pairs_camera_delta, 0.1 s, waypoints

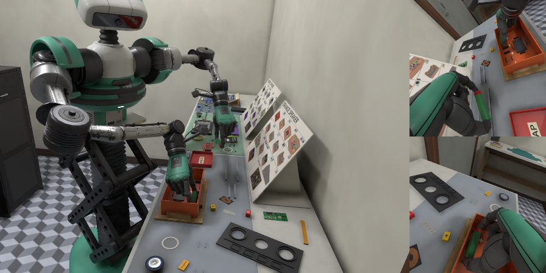R -39 187 869, 32 89 31, -10 36 -93, 40, tips 15 10 124, 15 84 125, 6 45 63, -10 43 56, -22 42 51. L 59 16 1090, -6 93 37, -26 -37 89, 40, tips 15 -11 124, 15 -86 125, 6 -45 63, -10 -43 56, -22 -42 51. Base. Camera 1347, 5 -93 -37

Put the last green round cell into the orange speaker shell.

R: position x=+0 y=+10 z=+5 rotation rx=-0.1 ry=+0.0 rz=+0.0 grip=-14 thumb thumb_x=+0 thumb_y=+8 thumb_z=-1 index index_x=+0 index_y=-8 index_z=+1 middle middle_x=+0 middle_y=+0 middle_z=+0 ring ring_x=+0 ring_y=+0 ring_z=+0 little little_x=+0 little_y=+0 little_z=+0 | L: position x=+0 y=+0 z=+0 rotation rx=+0.2 ry=-0.6 rz=+0.0 grip=-15 thumb thumb_x=+1 thumb_y=-8 thumb_z=+0 index index_x=+1 index_y=+8 index_z=+0 middle middle_x=+0 middle_y=+0 middle_z=+1 ring ring_x=+0 ring_y=+0 ring_z=+0 little little_x=+1 little_y=+1 little_z=+1 | base forward=+0 left=+1 turn_left=+0.0
